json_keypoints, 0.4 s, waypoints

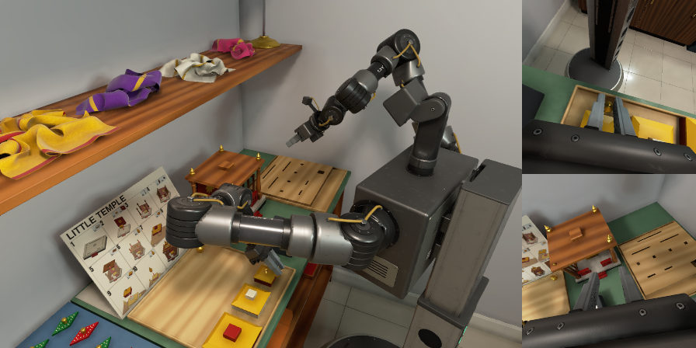R 505 -47 349, 70 8 -71, 11 -99 0, 34. L 311 239 73, -59 -25 -77, -39 92 0, 16. Base. Camera -200 847 884, 60 -62 -51, -72 -69 0
{"right": {"points": [421.3, -56.2, 434.6, 501.8, -19.9, 348.9, 507.8, -73.5, 348.9]}, "left": {"points": [381.3, 268.5, 165.6, 303.7, 255.2, 73.2, 317.5, 222.5, 73.2]}, "base": [0.0, 0.0, 0.000]}

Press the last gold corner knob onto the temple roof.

{"right": {"points": [421.2, -56.0, 434.6, 501.7, -19.8, 348.9, 507.7, -73.4, 348.9]}, "left": {"points": [431.6, 271.2, 253.3, 372.9, 219.1, 161.9, 388.0, 206.0, 161.9]}}
